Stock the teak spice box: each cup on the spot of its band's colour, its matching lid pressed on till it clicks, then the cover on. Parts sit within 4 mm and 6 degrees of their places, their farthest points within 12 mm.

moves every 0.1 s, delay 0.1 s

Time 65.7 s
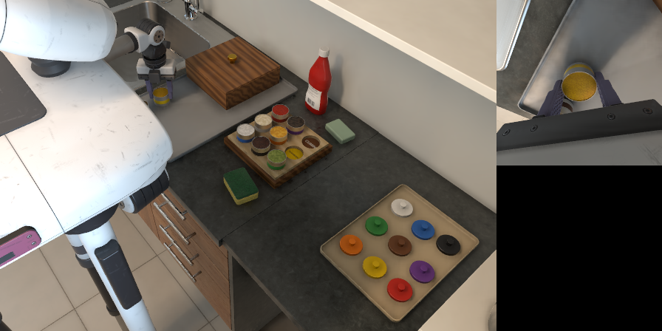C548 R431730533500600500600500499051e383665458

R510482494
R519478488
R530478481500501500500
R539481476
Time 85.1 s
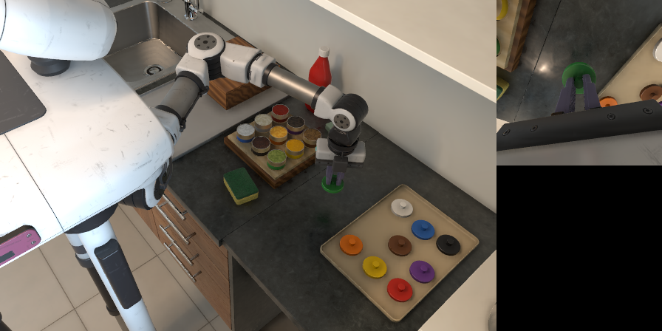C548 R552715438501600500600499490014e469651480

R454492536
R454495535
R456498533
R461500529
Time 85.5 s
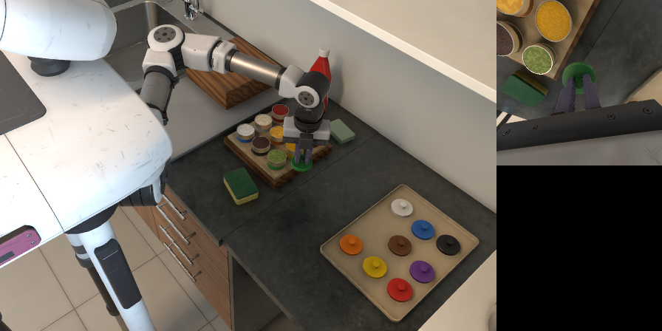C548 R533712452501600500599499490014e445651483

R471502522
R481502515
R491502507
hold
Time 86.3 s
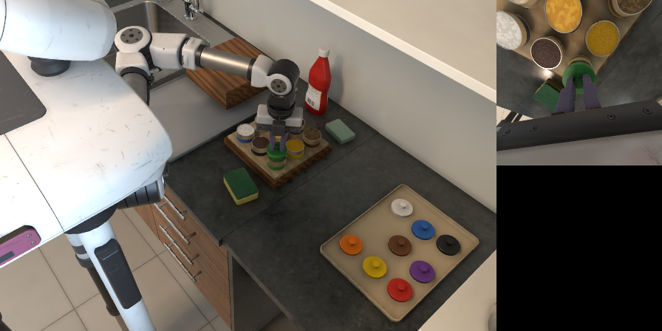C548 R522713461500600500600500490014e435651482

R501510499
R500510499
R500508500
R500508500
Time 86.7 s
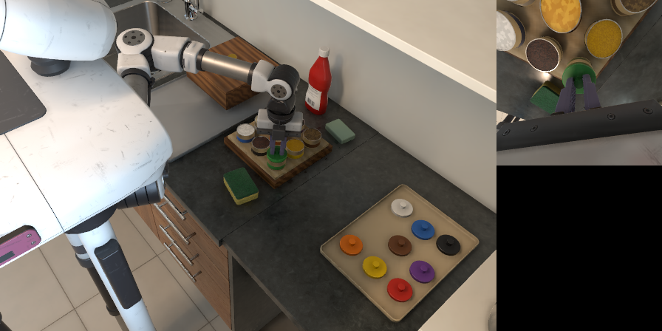C548 R522717460500600500599500490014e435653483

R500508500
R500509500
R500510500
R500514500
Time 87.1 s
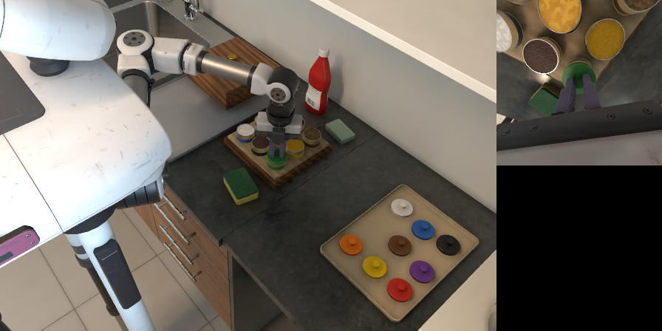C548 R522719460501600500600499490014e435654483

R500515500
R500517500
hold
hold
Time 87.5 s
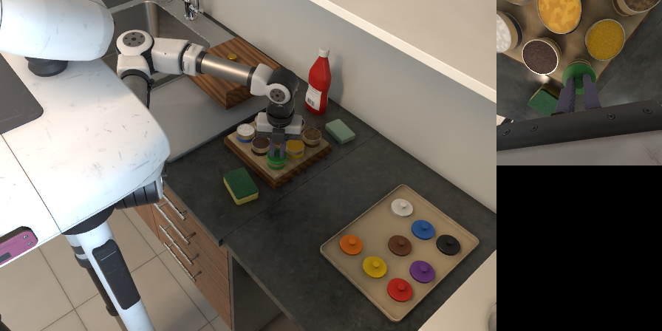C548 R522719460501600501599499490014e435654483

R500510500
R500505500
R500500500
R500495500
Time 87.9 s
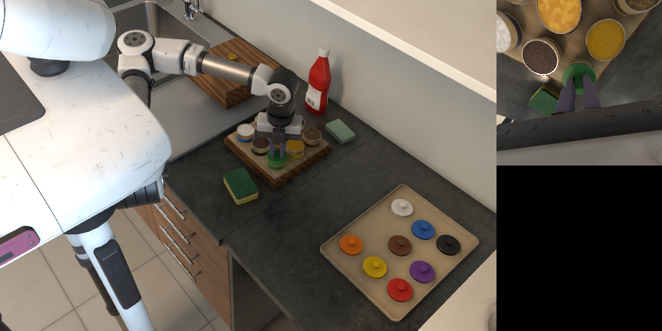C548 R522719460500600500599500490014e435654483

hold
R500496500
hold
hold
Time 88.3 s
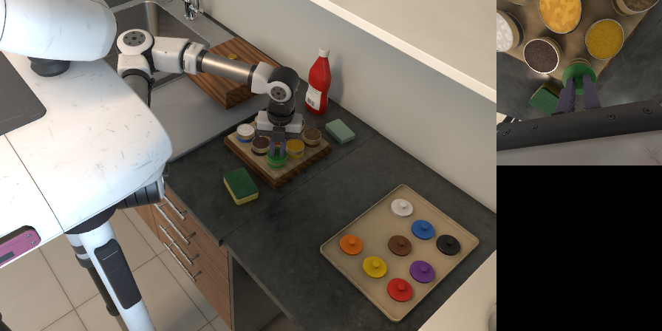C548 R522718460500600500600500490014e435654483

R500502500
R500504500500500500520
R500504500
R500502500
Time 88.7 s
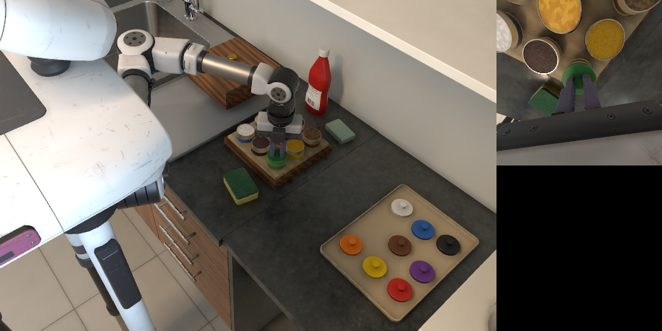C548 R522719460500600500600500490014e435654483

hold
hold
hold
R500499500
R500495500
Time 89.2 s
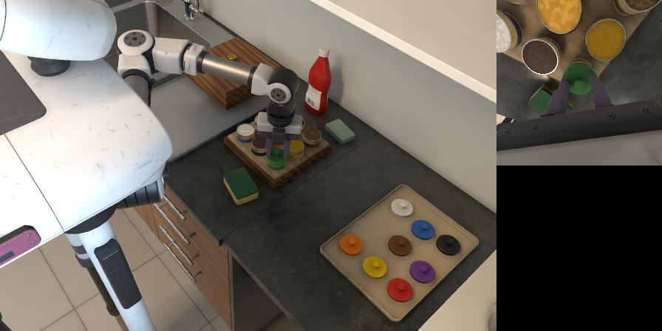C548 R522719460500600500600500490034e435654483

R500488500
R501479498
R503472495
R510474486
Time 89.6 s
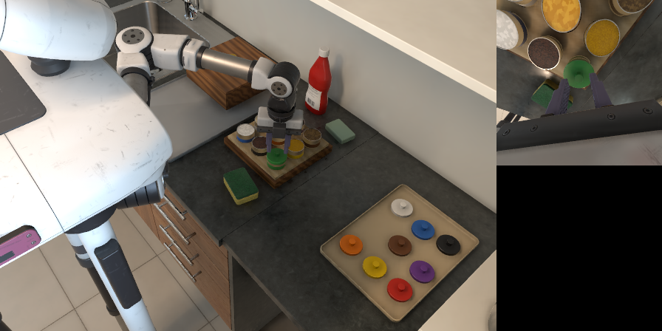C548 R522711459500600500600500490034e436650482

R517482477
R524494466
R529503460
R531510455
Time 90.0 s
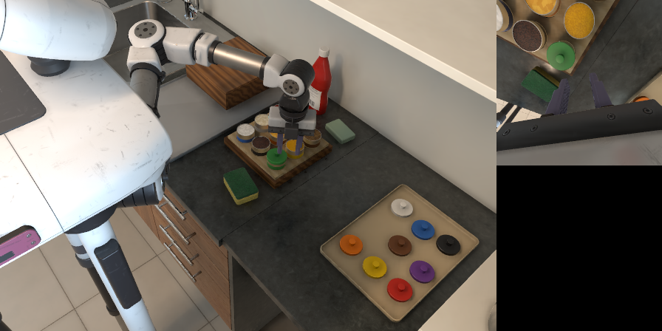C548 R532707447500600500600500490034e449647482

R532512455
R532514455
R532514456
R531516456
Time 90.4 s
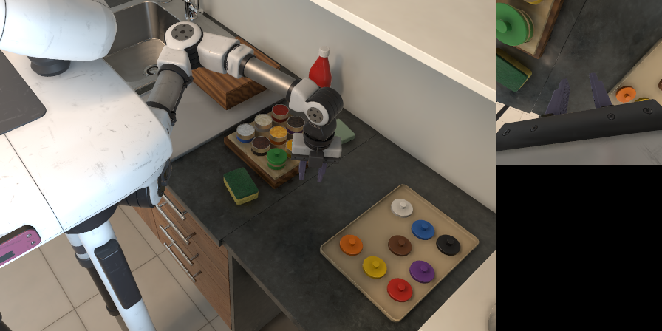C548 R545713429500600500600500490034e471647479

R531517456
R531518456
R530519458
R528519461
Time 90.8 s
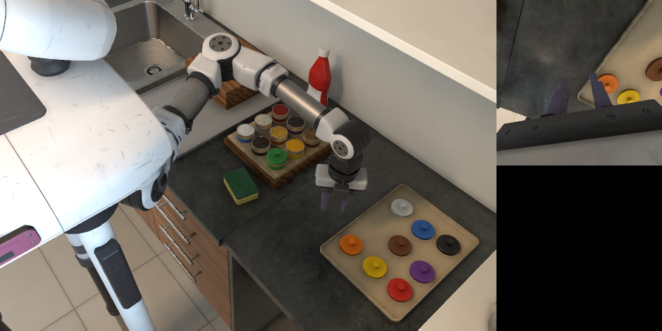C548 R558720412499600500600501490034e492651471

R525518465
R518514474
R512510483
R506505493
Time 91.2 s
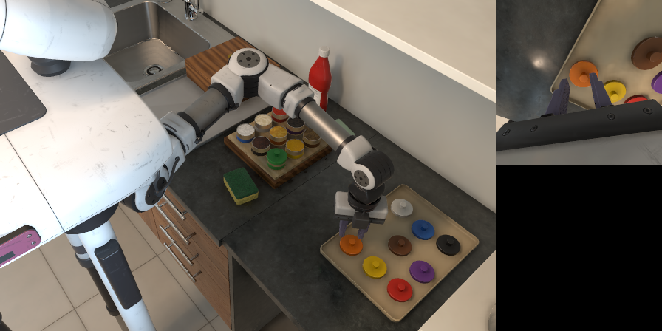C548 R566726400500600500600500490034e504654463

hold
R500500500
hold
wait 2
R500503500
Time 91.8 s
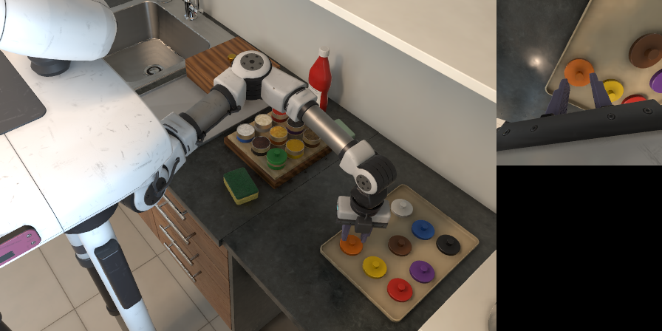C548 R566727400500600500600500490034e504655463

R500507500
R500511500
R500513500
R500511500
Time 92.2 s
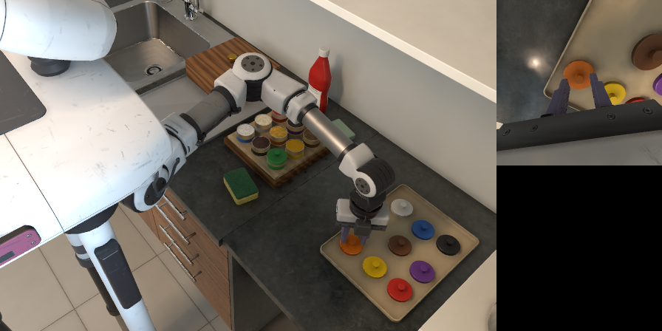C548 R566730400500600500599500490034e505657463

R500507500500500500466
R500503500
hold
hold
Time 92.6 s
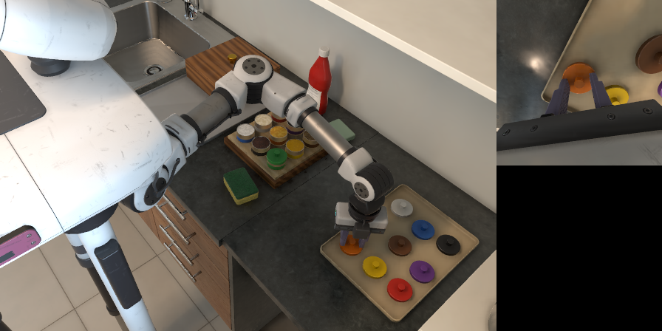C548 R566732400500600500599500490029e505657463

hold
hold
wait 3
R499494501e498502502
R498487504e495498504
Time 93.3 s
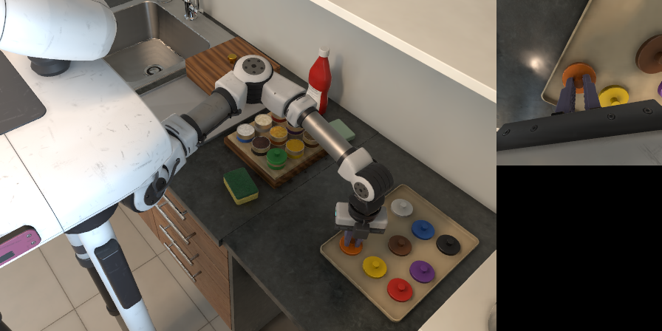C548 R566732400500600500599500490014e504658463

R493479514e486491510
R487475526e476485516
R481476538
R478480547
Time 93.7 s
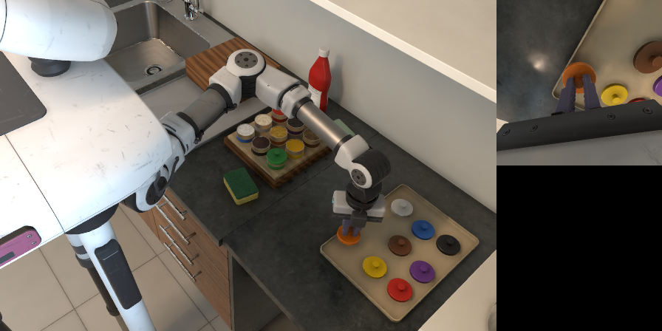C548 R563724407500600500599500490014e495653469

R476483551
R475484552
R475486552
R475487552
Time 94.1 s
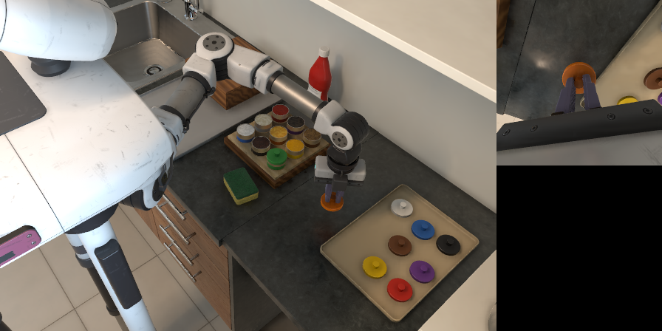C548 R552716428500600500599500490014e475650478

R475488552
R475488552
R475490553
R474494553
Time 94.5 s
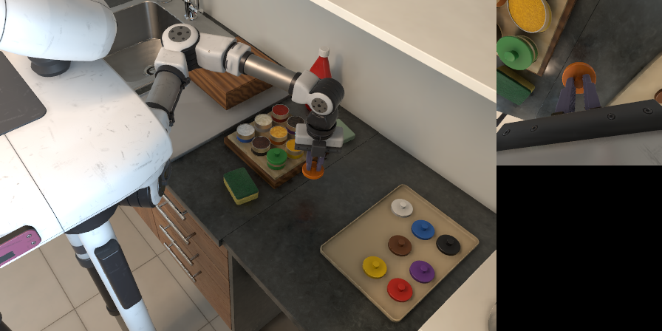C548 R542711449500600500599500490014e456648482

R474498553
R475501553
R476503552
R477505548
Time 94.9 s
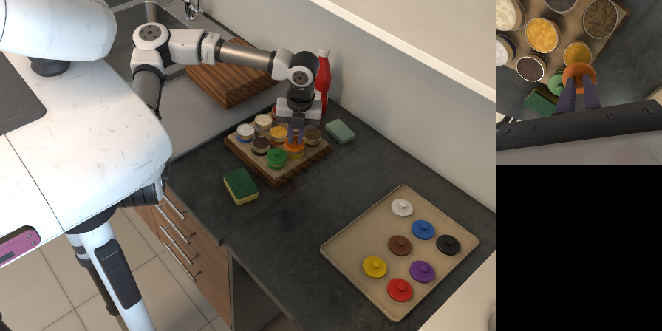C548 R531711470500600499599500490014e440650483

R482505537
R488504525
R494502512
R498501504
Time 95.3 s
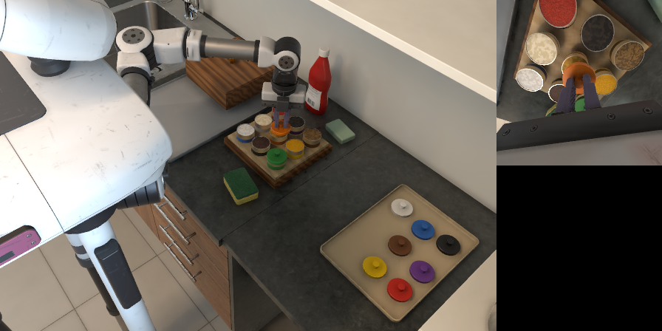C548 R524713484500600500600500490014e434652482

hold
hold
R500504500
R500509501
R500511501
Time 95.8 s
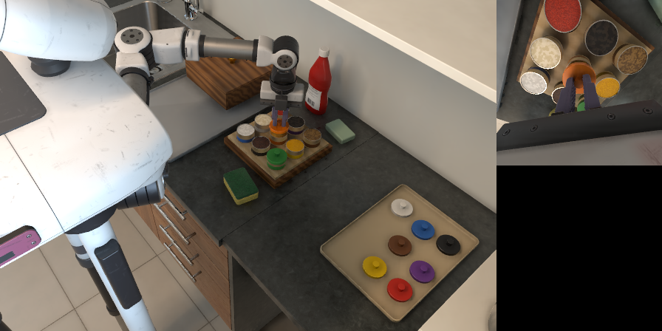C548 R524714484500600500600500490014e434652482

R500510501
R500508500
R500507500
R500508500
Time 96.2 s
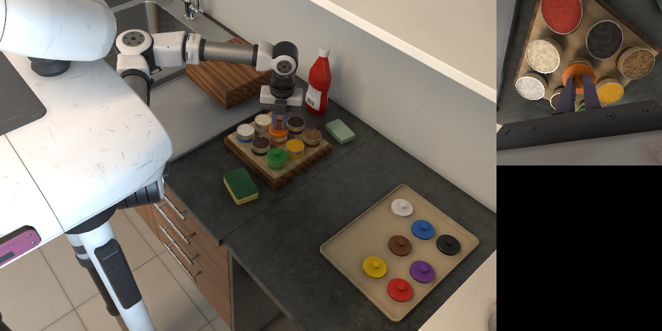C548 R524717485500600500600500490014e434654483

R500510500
R500511500
R500513500
R500515501
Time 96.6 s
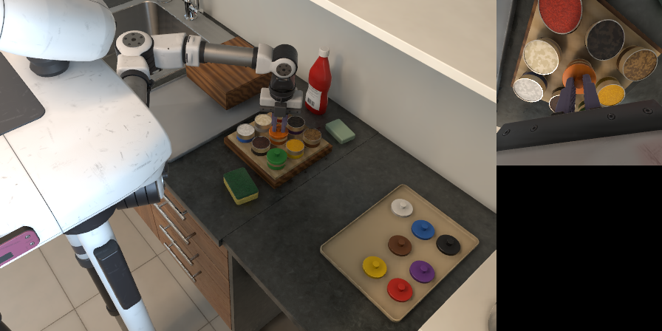C548 R524719484500600500600500490014e435655483

R500517501
hold
hold
R499512501
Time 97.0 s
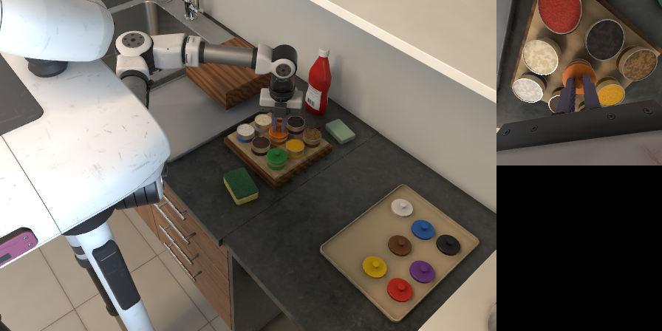C548 R524719484501600501599499490014e434655483

R499506500
R499501500
R500497500
R500496501
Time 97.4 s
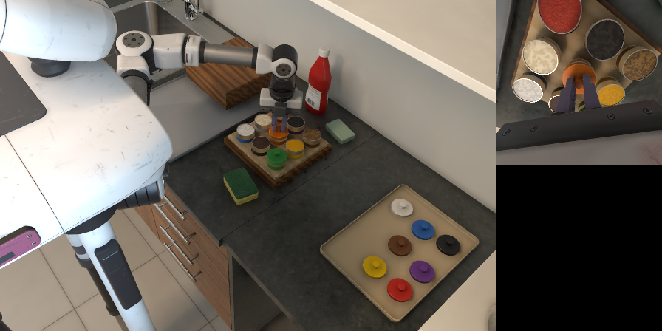C548 R524719484500600500600500490014e434655483

R500496501
hold
hold
R500501500
R500503500500500500520
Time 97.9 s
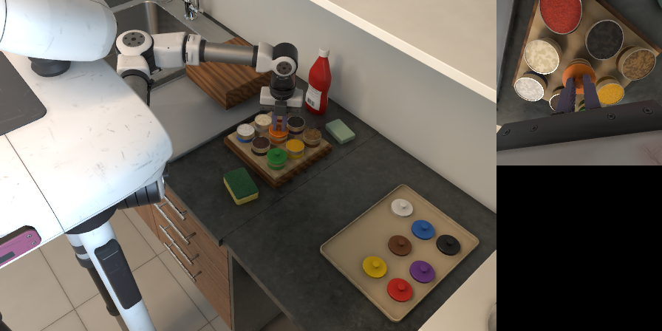C548 R524718485500600500600500490014e434654483

R500503500
R500502500
hold
hold
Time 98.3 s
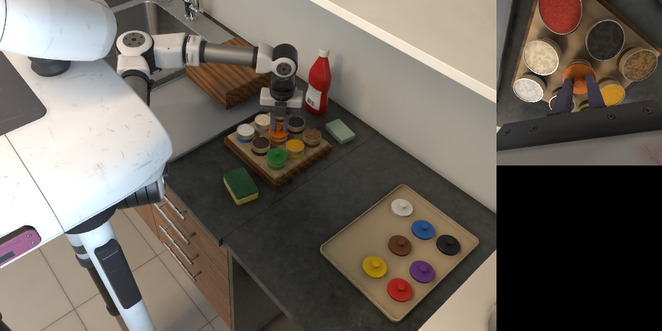C548 R524719485500600500600500490034e434655483

hold
R500499500
R500493500
R500485500
R503474498
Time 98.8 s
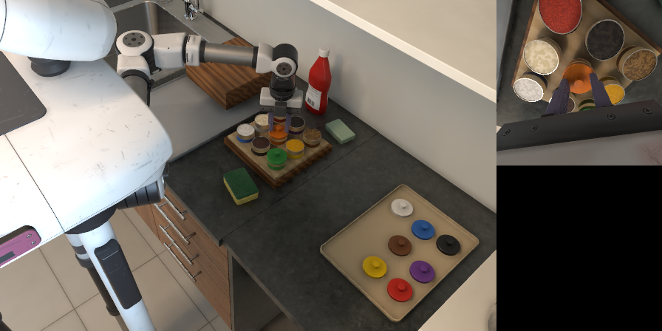C548 R524717485500600500599500490034e434653483

R508469493
R521476485
R533488476
R542499470
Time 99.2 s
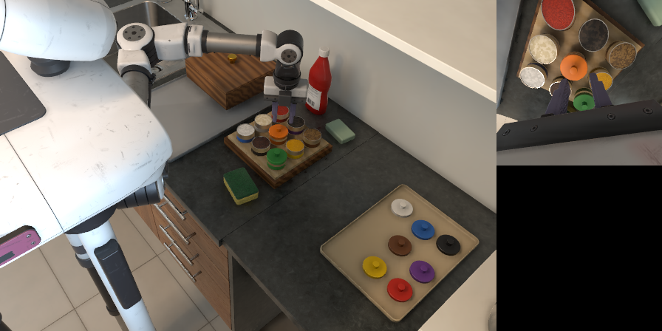C548 R530707481500600500600500490034e442648482

R545505467
R547509466
R547510465
R547511465
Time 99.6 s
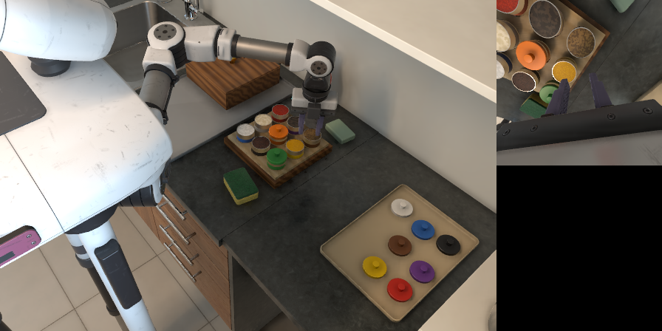C548 R548709468500600500600500490034e463649481

R547511465
R547512466
R547513466
R547514466
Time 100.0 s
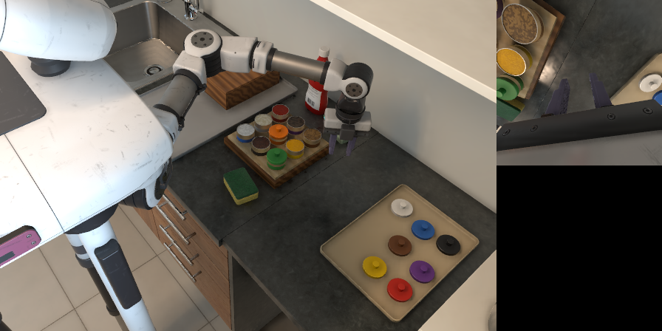C548 R568713454500600500600500490034e484652475

R546514466
R546515466
R545516467
R545518468
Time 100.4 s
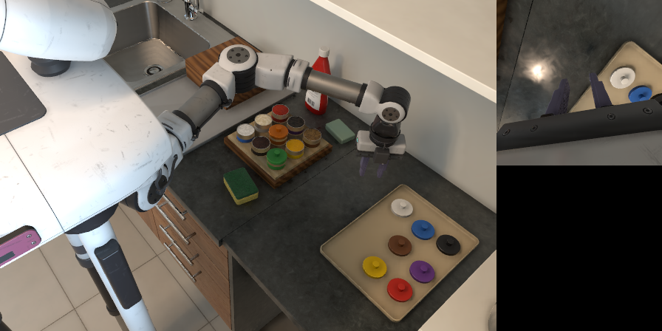C548 R587720440499600500600501490034e504656464

R542517470
R532514476
R521510484
R510505493
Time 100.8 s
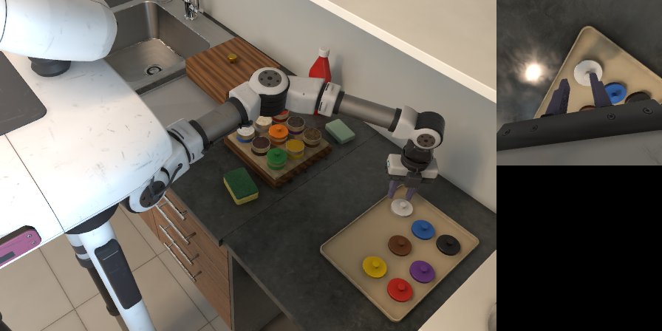C548 R602726429499600500600501490034e517661451

hold
hold
hold
R501503501
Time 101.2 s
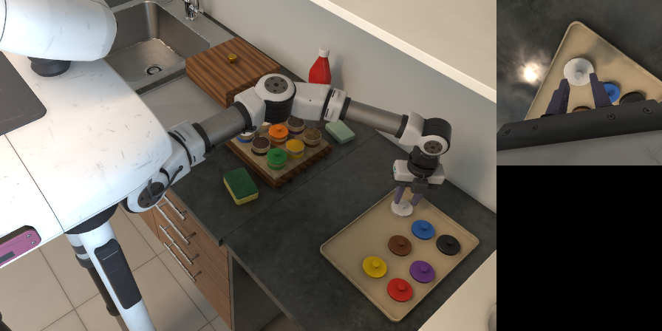C548 R604727428500600500600500490034e517661451

R501507502
R500511502
R499513502
R499511501
